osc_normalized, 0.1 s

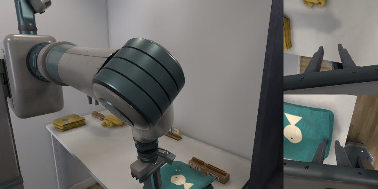R 279 -471 87, 16 0 -99, -99 0 -16, 27. L 431 259 258, 0 0 -100, 34 -94 0, 47. Base. Camera -114 -859 582, 64 73 -22, 75 -66 -2

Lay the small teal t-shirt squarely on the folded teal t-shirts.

[-0.023, -0.004, 0.015, 0.000, 0.040, 0.001, 0.55, 0.000, 0.000, 0.000, 0.000, 0.000, 0.000, 0.27, 0.000, 0.000, 0.000]
